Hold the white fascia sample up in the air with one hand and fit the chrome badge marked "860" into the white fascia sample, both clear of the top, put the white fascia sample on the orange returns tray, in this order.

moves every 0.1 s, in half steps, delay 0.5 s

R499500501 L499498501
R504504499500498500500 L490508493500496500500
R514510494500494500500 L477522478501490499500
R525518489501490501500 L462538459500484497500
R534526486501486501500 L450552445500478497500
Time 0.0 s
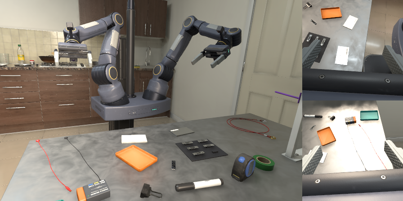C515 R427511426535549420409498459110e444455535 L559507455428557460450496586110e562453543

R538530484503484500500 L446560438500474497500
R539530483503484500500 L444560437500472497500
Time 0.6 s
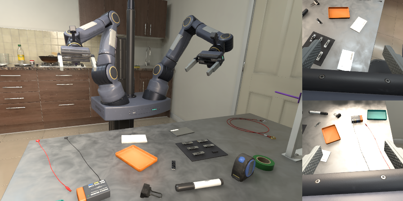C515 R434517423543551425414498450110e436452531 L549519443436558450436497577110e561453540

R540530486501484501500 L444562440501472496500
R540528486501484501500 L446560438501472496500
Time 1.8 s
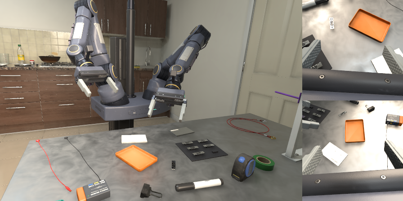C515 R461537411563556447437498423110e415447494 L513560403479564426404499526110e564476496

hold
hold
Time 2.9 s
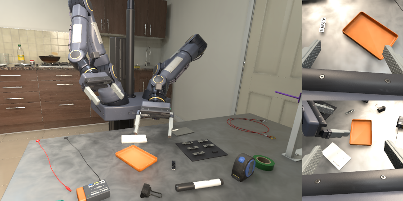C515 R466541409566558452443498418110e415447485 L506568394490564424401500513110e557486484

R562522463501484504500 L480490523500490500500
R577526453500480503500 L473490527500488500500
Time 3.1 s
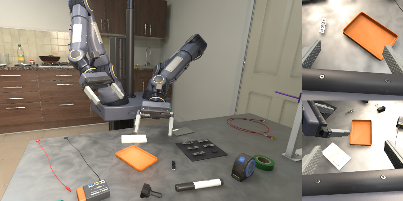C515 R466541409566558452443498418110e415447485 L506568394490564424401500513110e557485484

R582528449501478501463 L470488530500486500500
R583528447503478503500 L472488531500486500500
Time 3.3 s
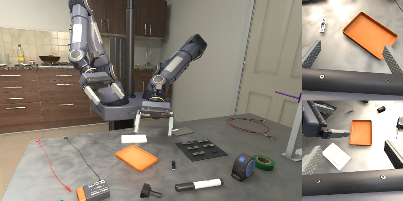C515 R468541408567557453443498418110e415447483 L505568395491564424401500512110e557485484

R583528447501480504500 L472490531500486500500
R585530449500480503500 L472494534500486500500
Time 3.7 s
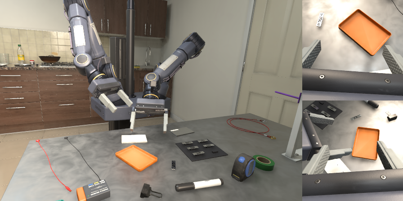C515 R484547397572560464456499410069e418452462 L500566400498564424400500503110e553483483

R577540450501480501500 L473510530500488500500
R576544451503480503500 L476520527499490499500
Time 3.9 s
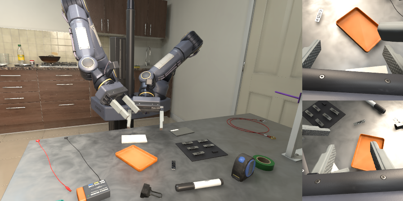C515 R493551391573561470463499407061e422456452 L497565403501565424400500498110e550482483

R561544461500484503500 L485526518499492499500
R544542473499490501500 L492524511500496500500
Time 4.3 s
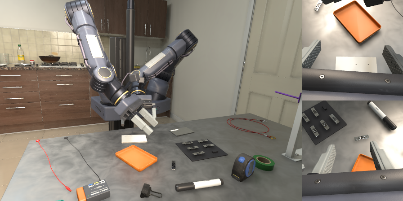C515 R511559380576563483479500402061e434466435 L490566410509564424401500488110e542482481

R506516497 L500508503
R500504500500500500500
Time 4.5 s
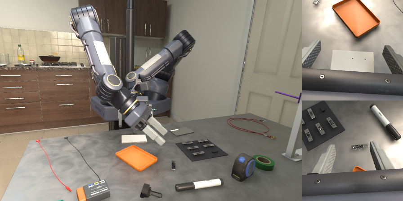C515 R518564375576564489485500401061e441472429 L489569411512564424401500485110e539483479

hold
hold
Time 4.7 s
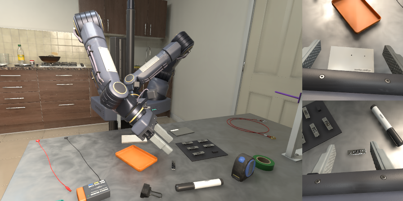C515 R521569373576564491488500401061e444477425 L488571412512564424401500484110e539485478

hold
L500498503
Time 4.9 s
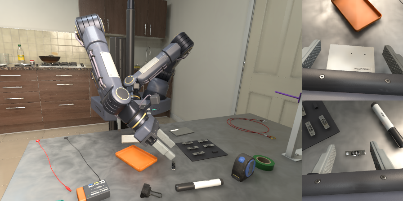C515 R522571372576564491488500401061e445479424 L488572412512564424401500484110e538485477

L499498504
hold
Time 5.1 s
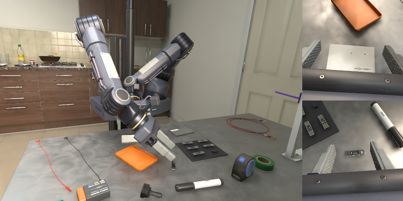C515 R522572372576564491488500401061e445479424 L488572412512564424401500484110e538485477

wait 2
R507506501 L501506499
R513514501 L500516494
R514520500 L501522493
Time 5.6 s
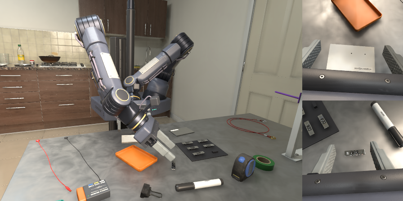C515 R522572372576564491488500401061e445479424 L488572412512564424401500485110e538485477

R510520499 L501522496
R506522500 L501520499
R504520501 L500520500
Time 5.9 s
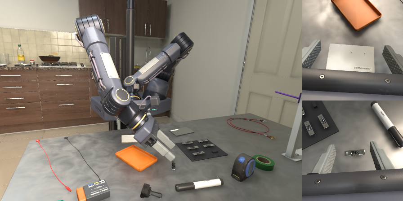C515 R522572372576564491488500401061e445479424 L488572412512564424401500485110e538486477

R503516503 L500516500
R501512504 L501512501
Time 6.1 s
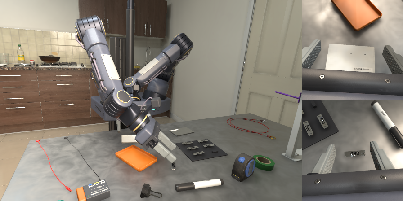C515 R524574372576564491489500401061e446481422 L488575411512564424401500485110e538488476

R500508503 L503510503
R500504503 L501506501
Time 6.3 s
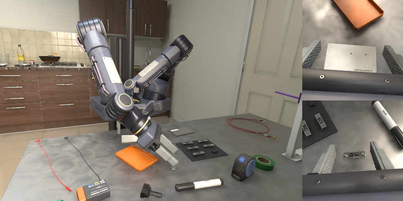C515 R524576372576564491489500401061e447483421 L488577411512564424401500485110e537490475

R501502501 L500502503
hold
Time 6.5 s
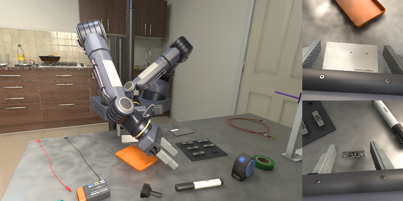C515 R525579372576564491488500401061e447485420 L488579410512564424401500484110e537491474

hold
R500498503500500500460 L500500503500500500460
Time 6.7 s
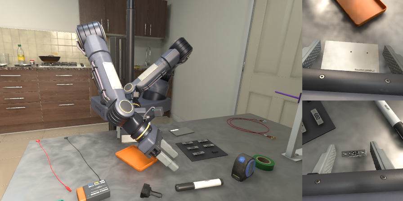C515 R525580372576564491488500401061e447486420 L488581410512564424401500484110e537492474

R500498503500500500460 L500500503500500500460
R500498503500500500460 L500500503500500500460
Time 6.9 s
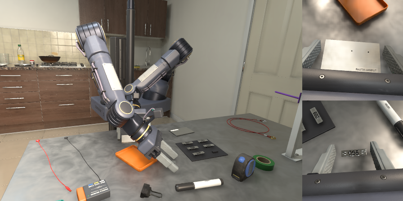C515 R525581372576564491488500401061e447486420 L488581410512564424401500485110e537492473

hold
R500498503500500500460
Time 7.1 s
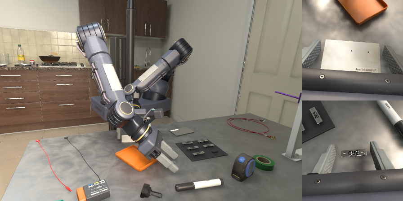C515 R525581372576564491488500401061e447486420 L488581410512564424401500484110e537492473

R500498503500500500490 L501500501500500500460
R500498503500500500490 L501500501500500500490
R500498503500500500490 L501500501500500500490
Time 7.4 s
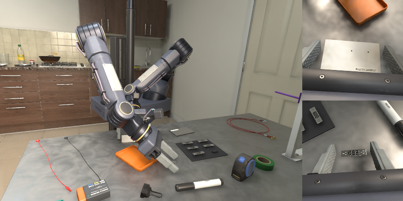C515 R525581372576564491488500401047e447486420 L488581410512564424401500484110e537492473

L501500501500500500490
hold
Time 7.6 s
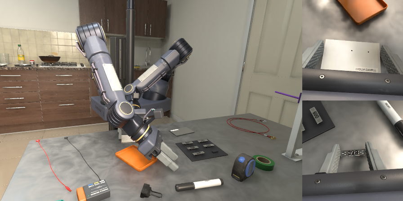C515 R525581372576564491488500401044e447486420 L488581410512564424401500484099e537492473

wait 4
R500486500 L503476500500504500500
R499474501 L507452499500508500500
R499462504497496500500 L513438493500520500500
R494454506499494499500 L517440489500530500500
R490450507500492500500 L521450487500536500500
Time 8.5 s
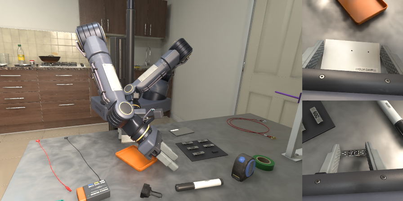C515 R525581372576564491488501401044e447486420 L488581410512564424401500485099e537492473

R485452510501492501500 L521462487500538500500
R483454514500490500500 L523472486500538500500
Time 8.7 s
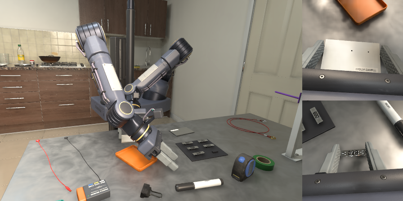C515 R525579371576564491488501401044e447484421 L488578410510564424401500487099e539489476

R479458519500488500500 L524478487500536500500
R475460520500484500500 L524480487500536500500
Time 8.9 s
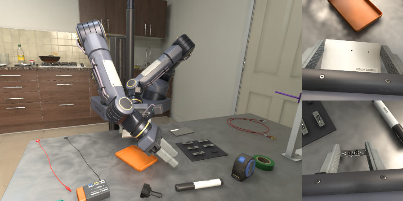C515 R524575372576564492490500400044e446481422 L490572409504564424400500495099e545484480

R473460521500484500500 L525482489500536500500
R472464523500484500500 L524484487499536501500
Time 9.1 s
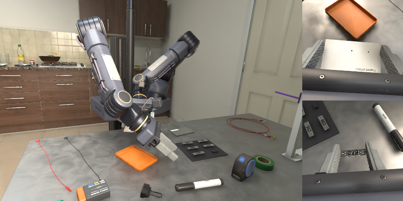C515 R523570372576564495493500400044e446478425 L492567407493565424400500509099e551481484

R473468524500484500500 L524486487499536501500
R472472526500482500500 L524484487499536501500
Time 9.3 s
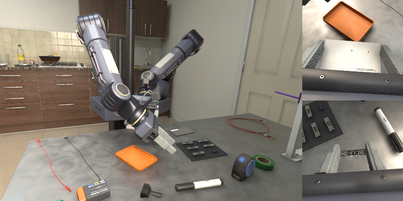C515 R521565374577564497497500400044e444475427 L494565406483565426403501523099e555479488

R472474528500482500500 L523484486500538500500
R478476531500484500500 L521488484500536500500
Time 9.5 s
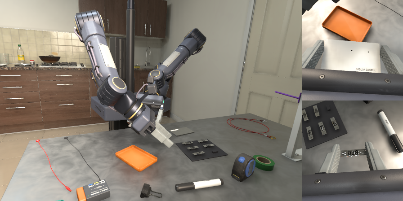C515 R518561376577564502503500400044e442473428 L497563404473565429407501536099e557477491

R480480534501484501500 L520492483501536501500
R483484534501482501500 L521494484500536500500
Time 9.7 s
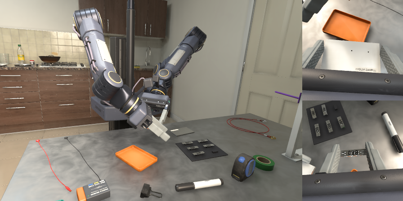C515 R515557378576564506508500400044e440471430 L500561402463564433412500548099e554473492

R486486534501482499500 L518494484500536500500
R490490533501484499500 L518494484500534500500
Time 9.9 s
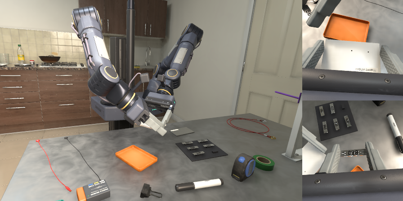C515 R512554381576564512515500401044e439470431 L503560400454564438420500560099e549471492

R496496530500486500500 L515494487500530500500
R503504525500490500500 L513494493500522500500
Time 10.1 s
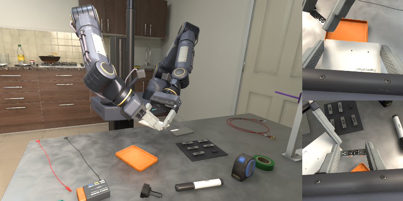C515 R509552384575564516521500402044e437468433 L505559398446564445429500570099e548472490

R506508520500494500500 L510496496500518500500
R509510514500496500500 L506496497500514500500
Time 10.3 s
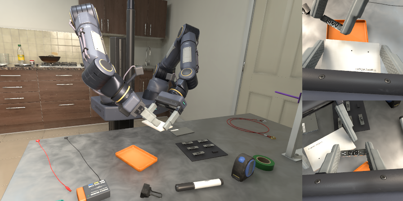C515 R507551388573564521527501404044e437467433 L507558396439564453439501580099e548476487

R509508508 L504498499500510500500
R506504506
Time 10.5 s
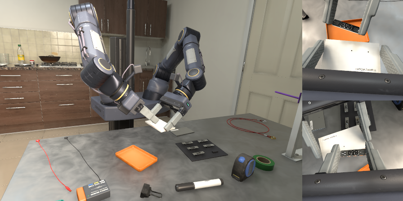C515 R506550391572564526533501406044e436467434 L509558394434564462450500587099e548480484

hold
hold
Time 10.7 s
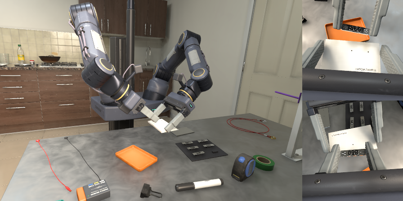C515 R507551393572564528536501407044e437467434 L510557393431565467457500590099e549483482

hold
R510498507
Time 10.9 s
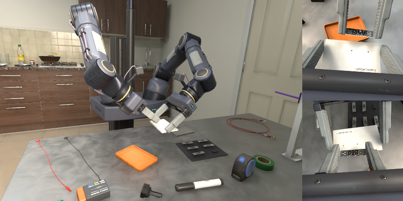C515 R508552394571564529537501407044e437468433 L511557393430565471461500592099e548485481

R517496511
R520498514
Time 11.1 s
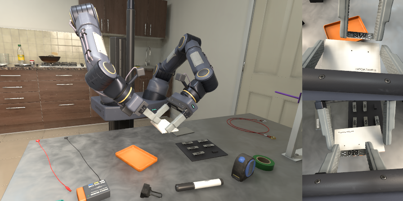C515 R508553394571564529537501407044e437468433 L511557393429565471463500593099e549485480

R520500514
R514504511
